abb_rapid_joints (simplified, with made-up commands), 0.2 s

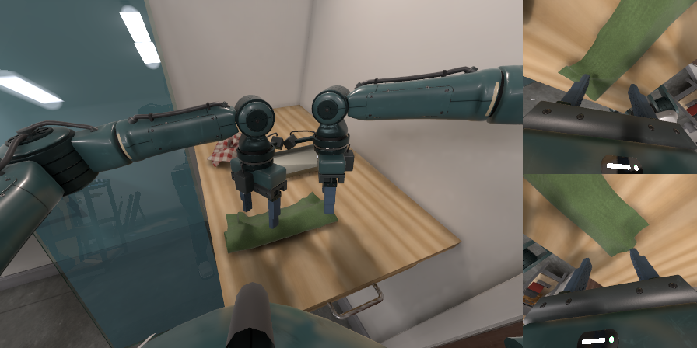R joints 109 34 -115 98 112 -87 -19, 424 -169 892, -22 -11 -97, 95 -24 -19, 69. L joints 85 14 -83 93 99 -96 33, 386 -10 891, -23 -4 -97, -71 -68 20, 70. Torso joints 315. Base. Head -2 42. Camera 113 -3 1250, 74 -3 -67, -4 -100 0
T_ROB_R: MoveAbsJ [108.8,33.8,-114.5,98.4,111.8,-86.7,-18.7], v10, fine, tool0;
T_ROB_R: g_MoveTo 69.3;
T_ROB_L: MoveAbsJ [85.0,14.5,-83.4,93.4,99.0,-95.7,33.1], v10, fine, tool0;
T_ROB_L: g_MoveTo 70.3;
Set_torso [315.5];
Set_base [0.0,0.0,0.0];
Set_head [-2.1,41.9];

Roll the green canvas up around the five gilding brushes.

T_ROB_R: MoveAbsJ [108.5,34.4,-113.5,102.4,108.4,-83.3,-23.3], v80, fine, tool0;
T_ROB_R: g_MoveTo 73.3;
T_ROB_L: MoveAbsJ [85.3,14.9,-84.3,96.8,96.1,-95.4,28.2], v80, fine, tool0;
T_ROB_L: g_MoveTo 73.3;
Set_torso [316.5];
Set_base [-0.1,0.2,0.0];
